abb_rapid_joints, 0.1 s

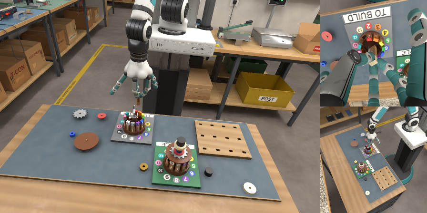R joints 17 19 131 1 31 -46, 434 -112 187, 0 1 -100, 88 47 1, 6, tips 0 -10 146, 89 -29 145, 6 9 147, -7 9 146, -100 -33 140. Torso joints 819. Base. Camera 1102 -19 639, -80 0 -60, -6 99 8
MoveAbsJ [17.2,18.9,130.5,1.5,30.6,-46.2], vmax, fine, tool0;
g_MoveTo 6.2;
Set_thumb [0.0,-10.5,146.2];
Set_index [89.3,-29.5,145.2];
Set_middle [6.5,9.4,146.5];
Set_ring [-6.6,9.3,146.4];
Set_little [-100.0,-32.8,139.9];
Set_torso [819.3];
Set_base [0.0,0.0,0.0];

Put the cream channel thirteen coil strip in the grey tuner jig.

MoveAbsJ [20.5,23.3,129.2,0.5,27.5,-51.2], vmax, fine, tool0;
g_MoveTo 0.0;
Set_thumb [0.0,1.7,138.7];
Set_index [89.0,-29.4,145.3];
Set_middle [0.1,0.2,139.9];
Set_ring [-0.1,0.2,140.0];
Set_little [-100.0,-32.5,140.2];
Set_base [0.0,0.1,0.0];
